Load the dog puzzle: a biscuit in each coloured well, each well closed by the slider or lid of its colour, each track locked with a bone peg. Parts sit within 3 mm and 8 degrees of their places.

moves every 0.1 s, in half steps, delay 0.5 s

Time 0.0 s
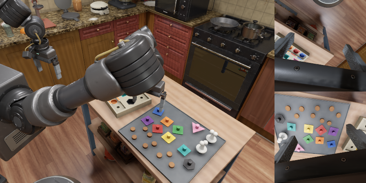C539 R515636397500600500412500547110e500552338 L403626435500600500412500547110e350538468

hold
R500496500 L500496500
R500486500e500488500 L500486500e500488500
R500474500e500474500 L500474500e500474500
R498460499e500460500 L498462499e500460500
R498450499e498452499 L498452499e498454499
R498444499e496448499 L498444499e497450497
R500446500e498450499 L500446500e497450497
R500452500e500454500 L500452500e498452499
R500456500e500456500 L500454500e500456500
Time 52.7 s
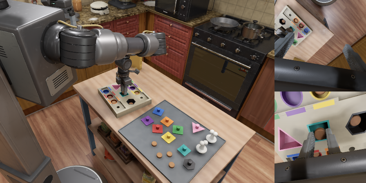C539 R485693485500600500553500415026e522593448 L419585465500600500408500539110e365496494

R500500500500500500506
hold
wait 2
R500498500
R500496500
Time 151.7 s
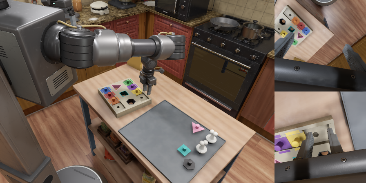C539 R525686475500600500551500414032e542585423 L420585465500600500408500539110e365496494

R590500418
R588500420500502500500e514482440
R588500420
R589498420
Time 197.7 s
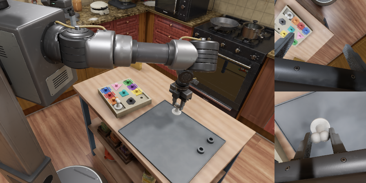C539 R555677442501600500561499421039e553573392 L419585465500600500408500539110e365496493

R415500577e471506587
R415500577500504500500
R416500575500504500500
R424510567500504500500
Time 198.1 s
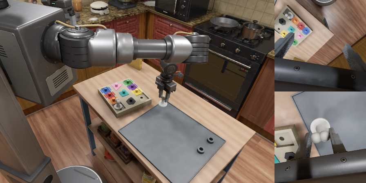C539 R538677457500600500559500419039e550575407 L419585465500600500408500539110e365496494

R442520553502504501500
R467528531502504501500
R487532511500504500500
R499522502
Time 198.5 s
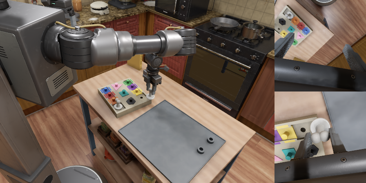C539 R521677472500600500556500417039e543577425 L419585465500600500408500539110e364496493

hold
hold
hold
hold
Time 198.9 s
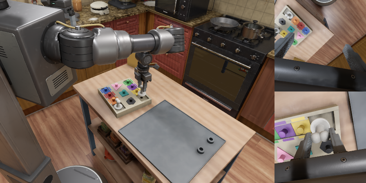C539 R512682480500600500554500416039e537582434 L419585466500600500408500539110e364496493

R500502500
R501506498
R501510498
R500510500
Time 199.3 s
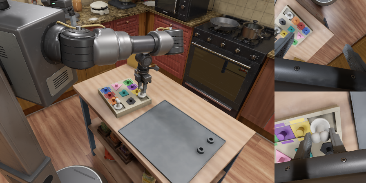C539 R512683480500600500553500415039e537582434 L419585465500600500408500539110e364496493

R498510501
R498510499
R500510500
R500510500
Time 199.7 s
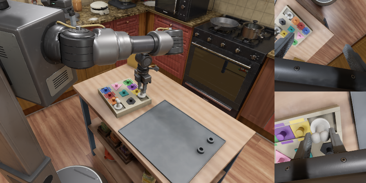C539 R513684480500600500553500415039e537583434 L419585465500600500408500539110e364496493

R500510500
R501512498
R500508500
R498504499
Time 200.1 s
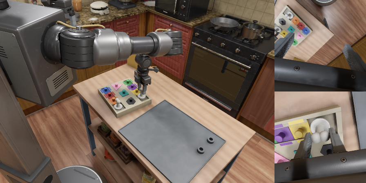C539 R512686480500600500553500415039e536584434 L419585465500600500408500539110e364496493

hold
hold
R500500500500500500514
hold
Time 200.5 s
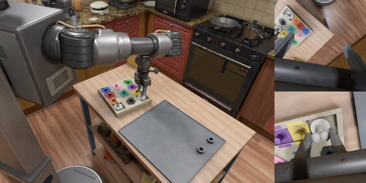C539 R513689480500600500553500415039e536586434 L419585465500600500408500539110e364496493

hold
hold
hold
hold
hold
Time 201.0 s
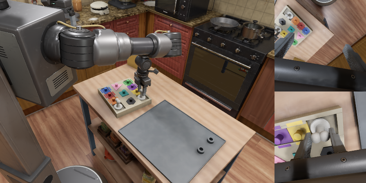C539 R512689480500600500553500415039e536586434 L419585465500600500408500539110e364496493

R500496500
R500484500
R500466500
R500438500
R500412500e517442490
R504390499e517428490
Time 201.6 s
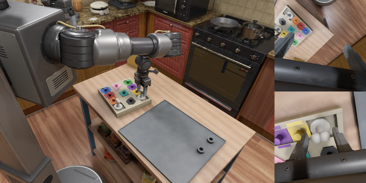C539 R512689480500600500553500415053e536586434 L419585465500600500408500539110e364496493

R509380498e519422482
R522394495e517420484
R540418490e517430476 Le498502501
R551452489e515452473
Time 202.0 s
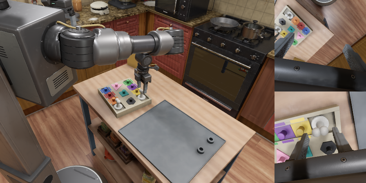C539 R513678480500600500553500415053e538579433 L420585465500600500408500539110e364496493

R546488490e515486475
R531504494
R515506498
hold
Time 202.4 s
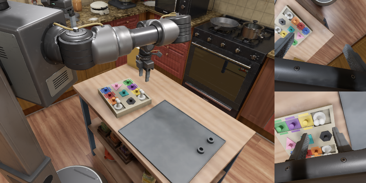C539 R517656479500600500553500415053e542564429 L419584465500600500408500539110e365496493

hold
hold
hold
hold
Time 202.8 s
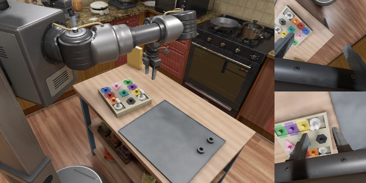C539 R524655478500600500553500415053e544562426 L420585465500600500408500539110e364497493

hold
hold
hold
hold
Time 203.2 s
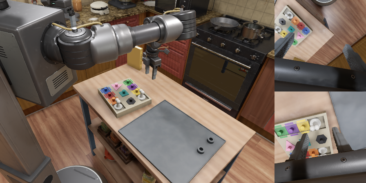C539 R523655478500600500553500415053e543562426 L419585465500600500408500539110e364497493

hold
hold
hold
hold
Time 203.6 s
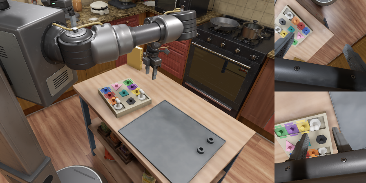C539 R524655478500600500553500415053e543562426 L419585465500600500408500539110e365497493

hold
hold
hold
hold
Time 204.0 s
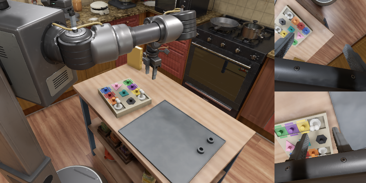C539 R524655478500600500553500415053e543562426 L419585465500600500408500539110e365497493

hold
hold
hold
hold
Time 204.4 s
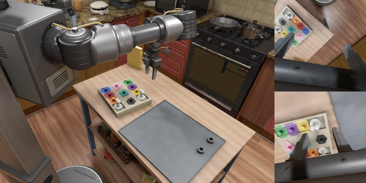C539 R524655478500600500553500415053e543562426 L419585465500600500408500539110e365497493

done
